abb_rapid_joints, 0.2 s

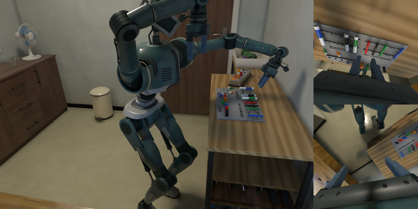R joints 155 32 -111 97 -35 101 -120, 328 -131 1239, 0 0 -100, 0 100 0, 110. L joints 103 49 -114 59 -64 102 31, 491 400 943, -35 -14 -93, 40 -92 0, 29. Torso joints 353. Base. Camera 738 -977 1486, -53 71 -45, 82 58 -5
T_ROB_R: MoveAbsJ [155.0,31.9,-111.3,97.1,-35.4,101.3,-119.9], vmax, fine, tool0;
T_ROB_R: g_MoveTo 110.0;
T_ROB_L: MoveAbsJ [102.9,48.7,-113.7,58.8,-64.3,101.7,31.2], vmax, fine, tool0;
T_ROB_L: g_MoveTo 28.9;
Set_torso [353.2];
Set_base [0.0,0.0,0.0];

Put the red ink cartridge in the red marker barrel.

T_ROB_L: MoveAbsJ [97.1,46.8,-113.5,55.9,-64.0,97.9,29.6], vmax, fine, tool0;
Set_base [-0.1,0.0,0.0];
